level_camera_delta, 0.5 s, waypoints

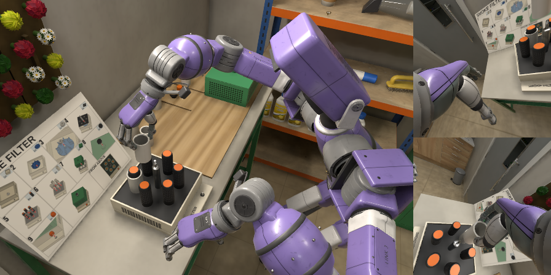R -157 603 569, 0 100 0, -80 0 -59, 37, tips 15 20 124, 24 72 126, 6 72 125, -10 42 56. L -3 679 314, 0 100 0, 99 0 12, 96, tips 15 12 123, 21 -106 124, 4 -106 125, -13 -107 122. Base. Camera 882, 3 72 70, 100 -4 0

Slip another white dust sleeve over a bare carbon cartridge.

R506523437500500500485t501517497i499490498m500493498r500500501 L500500500500500500500 B500500500
